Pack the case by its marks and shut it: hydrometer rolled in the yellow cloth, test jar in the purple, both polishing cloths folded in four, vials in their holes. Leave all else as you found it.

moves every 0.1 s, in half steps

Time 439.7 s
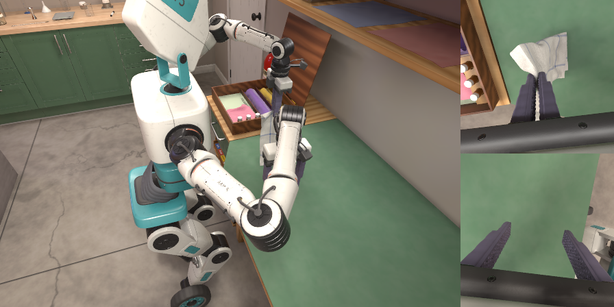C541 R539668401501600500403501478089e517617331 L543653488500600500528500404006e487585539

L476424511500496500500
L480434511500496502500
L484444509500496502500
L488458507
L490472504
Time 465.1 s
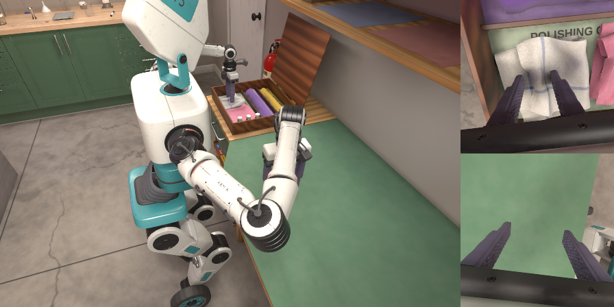C541 R539668401501600500403501478089e517617331 L498700596500600496536496407046e425621584

L510506502500512498500
L510504500498514498500
L510504502498514500500
L510506502500510500500
L506506500500508498500
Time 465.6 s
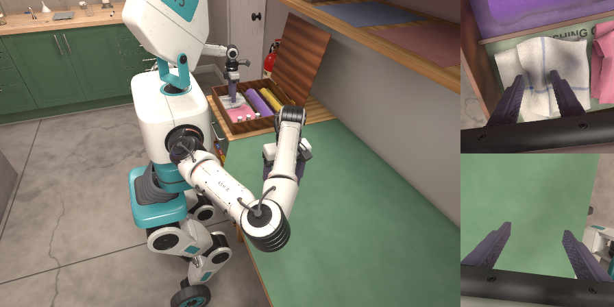C541 R539668401501600500403501478089e517617331 L500700597500600496525496403046e428621584

L504504500498506498500
L502504500498504500500
L502504500
hold
hold
L500498500500500500500
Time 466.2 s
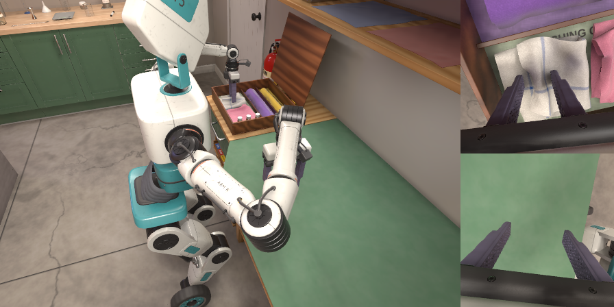C541 R539668401501600500403501478089e517617331 L501700597501600496523496403046e428621584

L500484500500502498500
L500470500
L500476500
hold
L500500500
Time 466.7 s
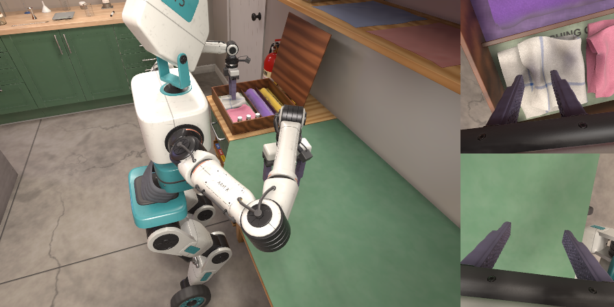C541 R539668401501600500403501478089e517617331 L501696597501600496522496403046e427620584

hold
L500498500
L500488500502506500500
L498478500504512500500
L494470502504516500500
L492466504502522500500
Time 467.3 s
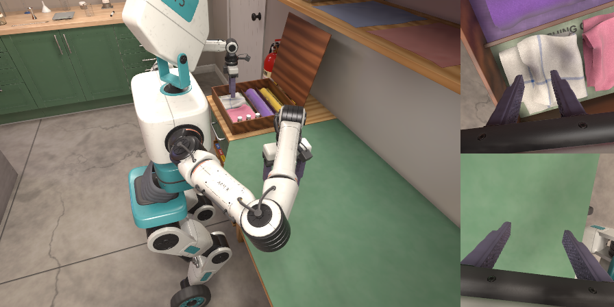C541 R539668401501600500403501478089e517617331 L500692597501600498514498401046e426620584

L492476502502528502500
L492488502502532502500
L494494502502534500500
L494496502502534498500
L492498502502534500500
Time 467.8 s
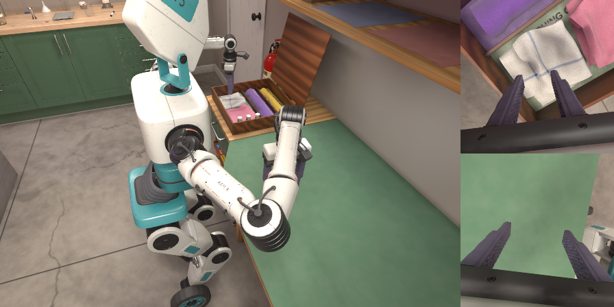C541 R539668401501600500403501478089e517617331 L498688598501600500484500401046e424620584

L492500502500534500500
L492500502500534500500
L492500502502534500500
L492500502502534500500
L492500502500534500503
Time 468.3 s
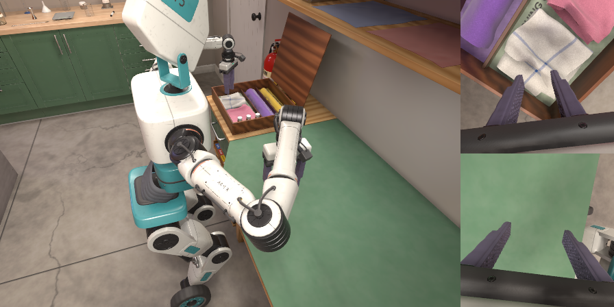C541 R539668401501600500403501478089e517617331 L496688599501600501453501412046e421621584

L492500502500534500500
L492500502502534500500
L492500502502534500500
L492502502500534500500
L488504505500536500500
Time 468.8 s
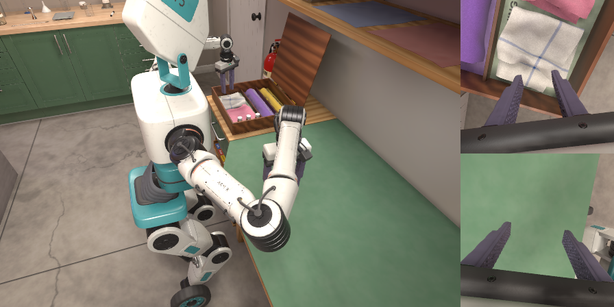C541 R539668401501600500403501478089e517617331 L494688599501600501427502432049e419622584

L486506505502536500500
L484510507502534498500
L482512509500532498500
L482512507500530500500
L486510505502526500500
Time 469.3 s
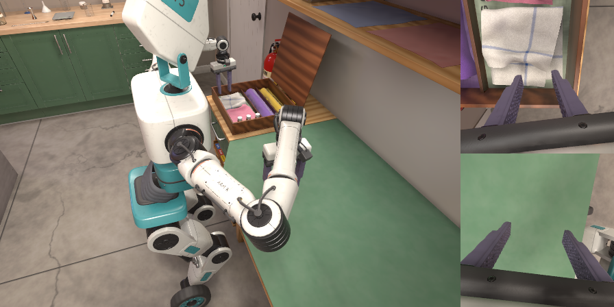C541 R539668401501600500403501478089e517617331 L489690601502600501409503459049e415624583

L490508504502518500500
L492506504500512500500
hold
L498500500500502500500
L500500500
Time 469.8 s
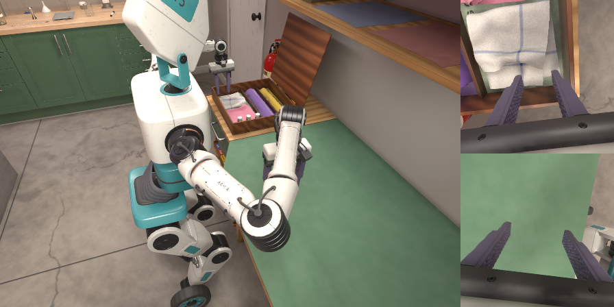C541 R539668401501600500403501478089e517617331 L488692602503600501405503469049e413625583

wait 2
L500504500
L498510500
L498512500
L500512500
L500512500
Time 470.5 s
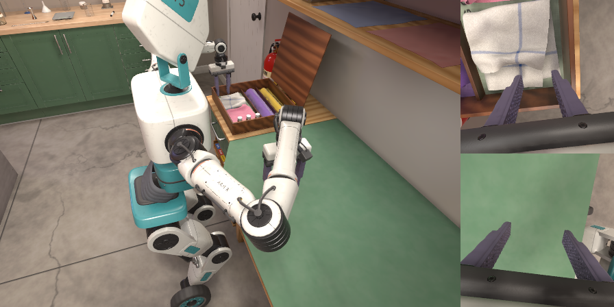C541 R539668401501600500403501478089e517617331 L487694602503600501405503468049e413625583

L500510500
L498510500
L498512500
L500512500
L500510500
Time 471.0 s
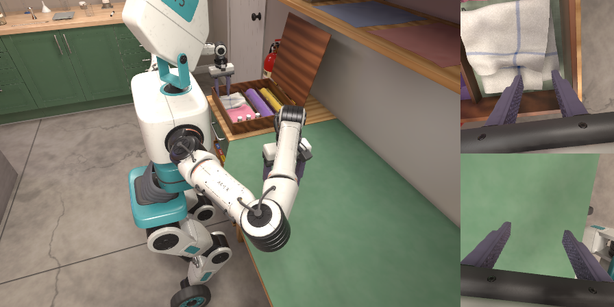C541 R539668401501600500403501478089e517617331 L487697602503600501405503468049e413626583

L498510500
L498512500
L500512500
L500508500
L500504500
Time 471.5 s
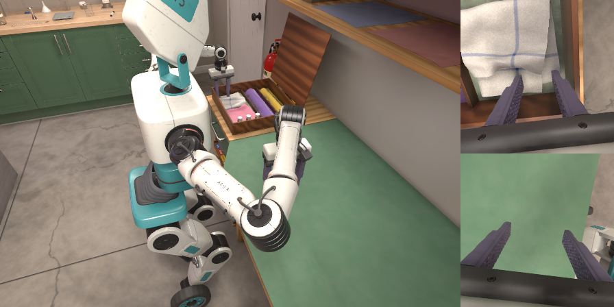C541 R539668401501600500403501478089e517617331 L487700602503600501405503468049e413626583

hold
hold
hold
L500502500
L500506500
hold
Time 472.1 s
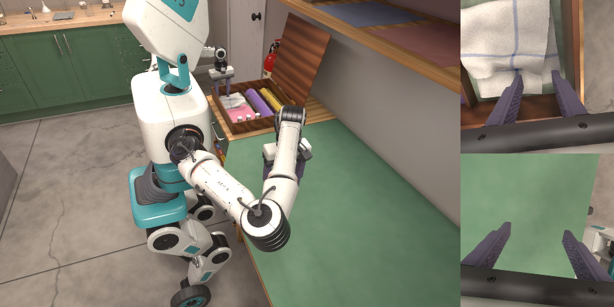C541 R539668401501600500403501478089e517617331 L487701602503600501405503468049e413626583

hold
L500502500
L500504500498500500497
hold
hold
hold
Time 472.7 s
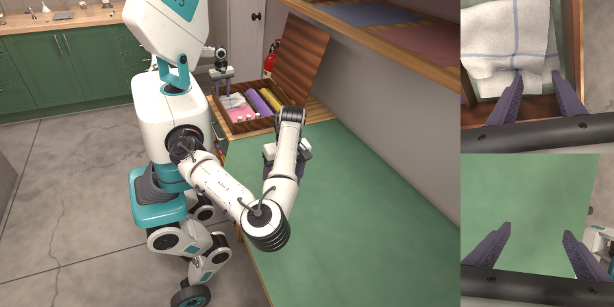C541 R539668401501600500403501478089e517617331 L487701602502600501405502468049e413626583

hold
L500504500
hold
hold
hold
hold
hold
hold
hold
L500506500
hold
L500504500
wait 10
L500506500
hold
L500504500500500500496
hold
L498504498500500500492
L496504498
L494504498500500500490
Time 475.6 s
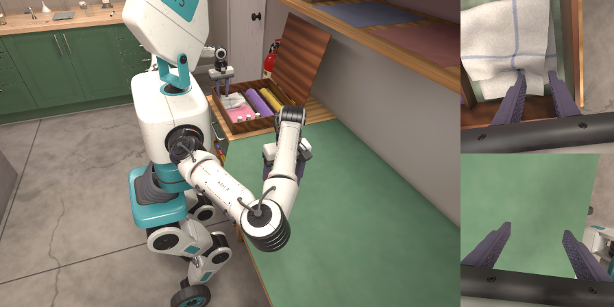C541 R539668401501600500403501478089e517617331 L487701602502600501405502468038e413626583

L494506498500500500496
L494506498500500500494
L494506498
L494506498
L492506498
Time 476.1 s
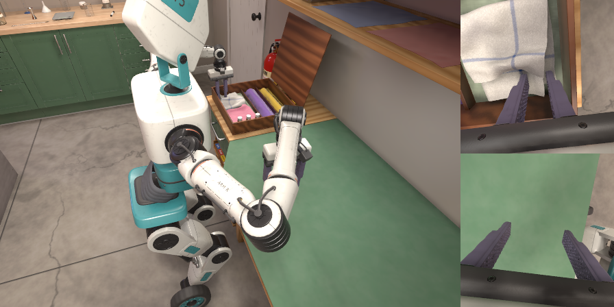C541 R539668401501600500403501478089e517617331 L486701601503600501405503468030e411627582

L492506498
hold
L496508500
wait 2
L498500500
L496498500
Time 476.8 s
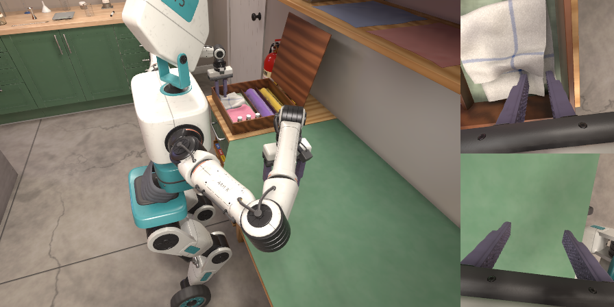C541 R539668401501600500403501478089e517617331 L485701601502600501405503468030e411627582

L498492500
L498484500
L500482500
L502482500
L502486500
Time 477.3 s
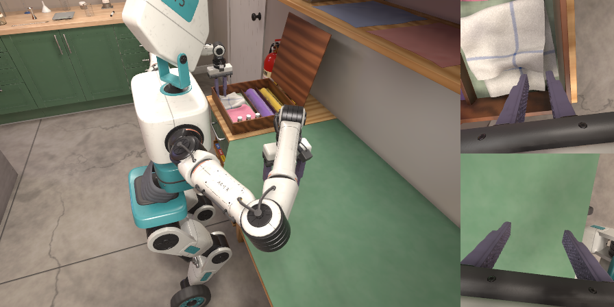C541 R539668401501600500403501478089e517617331 L485697601502600501405503468030e410627582

L502492500
hold
hold
hold
L502488498500498500500
L504476498500492500500
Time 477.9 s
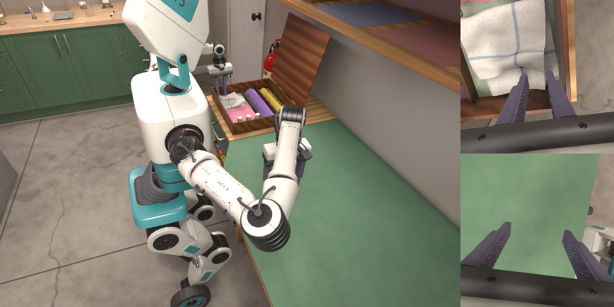C541 R539668401501600500403501478089e517617331 L485695601502600501405503468030e411626582

L506468498500488502500
L508464498498486502503
L510472498498478500500
L510486498500470500505
L508494496500466502500
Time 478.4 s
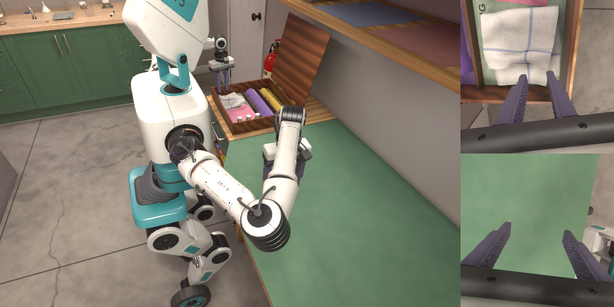C541 R539668401501600500403501478089e517617331 L488688600502600500413502451035e413625583

L508496496500466502500
L508496498500466500500
L508498498500466500504
L510498496500464500500
L510498496500464500500
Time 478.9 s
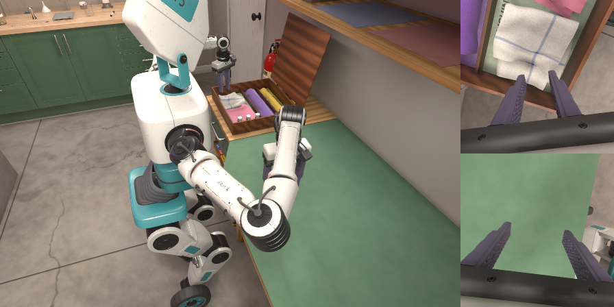C541 R539668401501600500403501478089e517617331 L490687599501600501434501425039e416624583

L508498496498466500500
L508500496498466500504
L510500496500466500500
L510498498500466502500
L508498498500466502500
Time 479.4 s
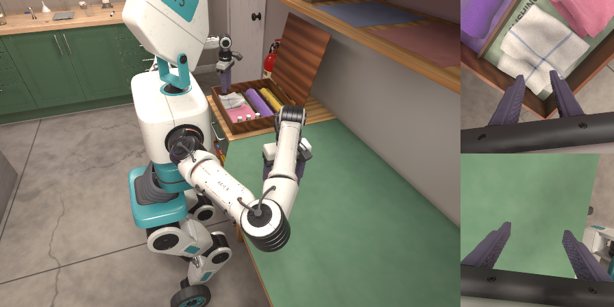C541 R539668401501600500403501478089e517617331 L492686598500600500462500407043e419623584

L508500498500464500500
L510500496500464500500e508494500
L510502494500466500503e508490500
L510502496500466500500
L510502496500466500500
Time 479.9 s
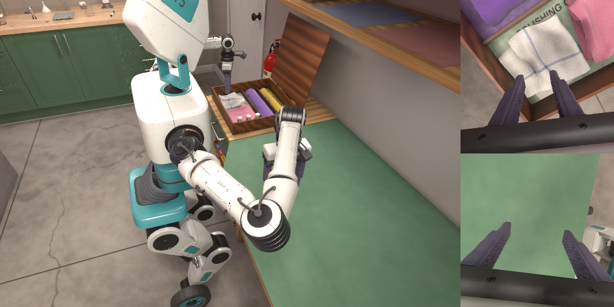C541 R539668401501600500403501478089e517618331 L495686597500600500495500400043e421622584

L510502494500466500500
L510502494500466500500
L508504496500470500500
L506504498500474498500
L504502498500480498500
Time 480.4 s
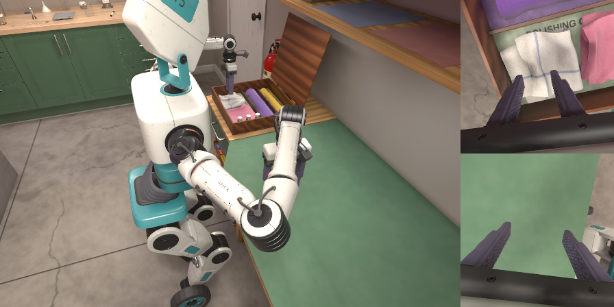C541 R539668401501600500403501478089e517617331 L497687596500600500525500403046e423622584

L502500498500486500500
L502500498
hold
hold
L500508502500500500497
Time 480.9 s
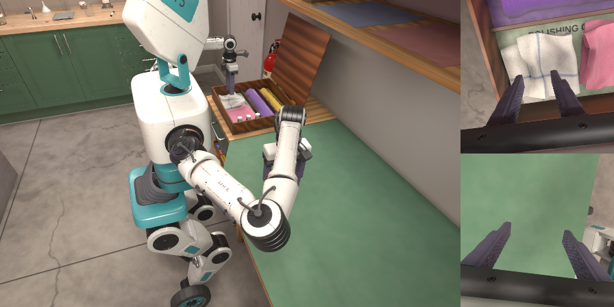C541 R539668401501600500403501478089e517617331 L498687596500600500531500405046e423622584

L500514504500500500496
L500520504
L500524504498500500500
L500528506
L500528506
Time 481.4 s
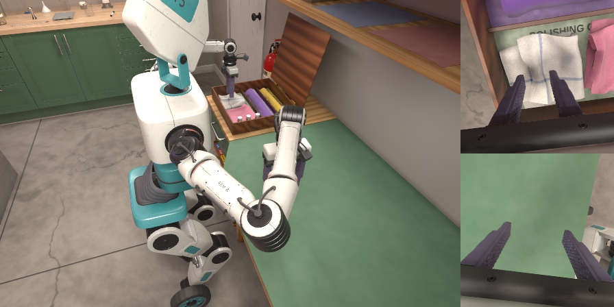C541 R539668401501600500403501478089e517617331 L498693597500600499531499405042e424623584

L500526502
L500522500
L500516500
L500512500500498500497
hold
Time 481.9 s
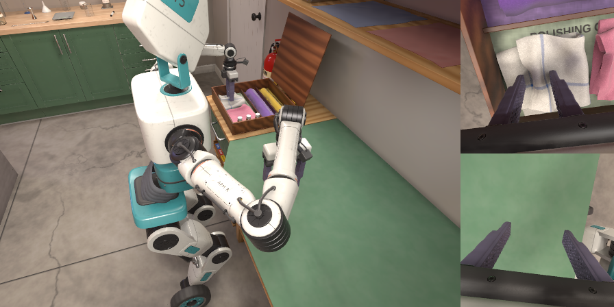C541 R539668401501600500403501478089e517617331 L498699597500600499532499405042e424624584

L500502500
hold
hold
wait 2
L500500500500500498495
hold
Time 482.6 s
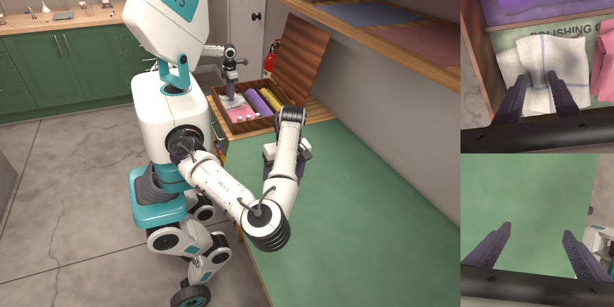C541 R539668401501600500403501478089e517617331 L498699597501600499532499405039e424624584

hold
hold
hold
hold
L500500500500500502495
L502500496
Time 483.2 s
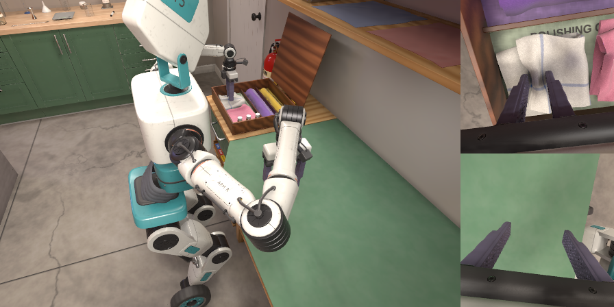C541 R539668401501600500403501478089e517617331 L498699597500600499532499405029e424624584

L502500494500500500494
L502500494
L502500494500500500494
L504500494
L504500494500502500495
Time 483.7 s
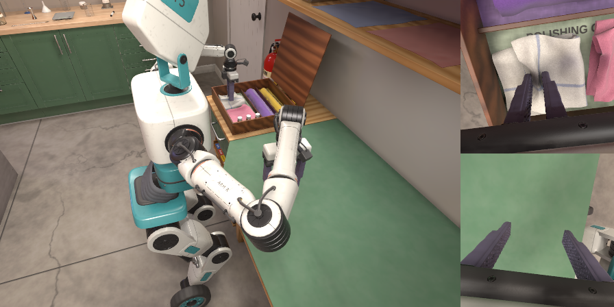C541 R539668401501600500403501478089e517617331 L498699595500600499532499405017e424624584

L502500494
L502500494
L502500494
hold
hold
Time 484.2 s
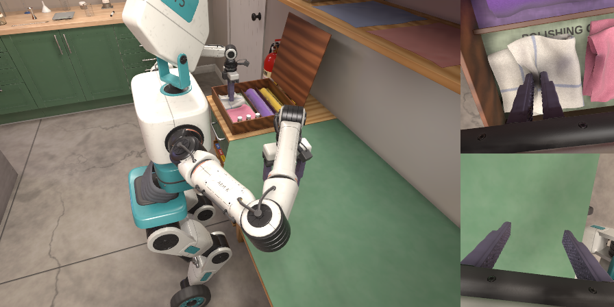C541 R539668401501600500403501478089e517617331 L499699594500600499531499405012e424624584

L500500498
hold
hold
hold
L500502502
L500510500
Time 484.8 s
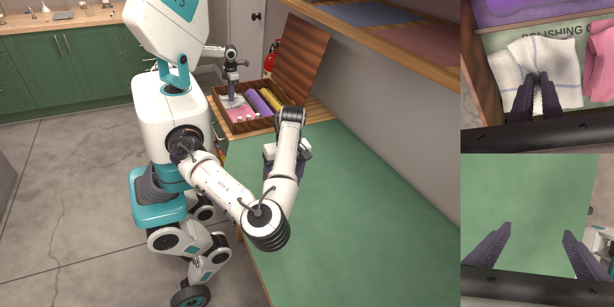C541 R539668401501600500403501478089e517617331 L499699594500600499531499405012e424624584

L500514500
L500510500
L500508500
hold
L498508502500500500504
